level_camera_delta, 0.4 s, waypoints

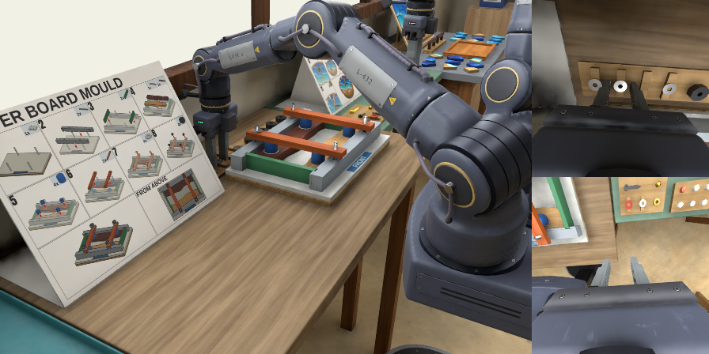R 380 323 1301, 0 100 0, 50 0 87, 36. L -110 489 1068, 0 100 0, 50 0 86, 35. Base. Camera 515, 0 45 89, 100 0 0

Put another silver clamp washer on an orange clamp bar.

R500500500501501500500 L499500500500500500465 B500500500
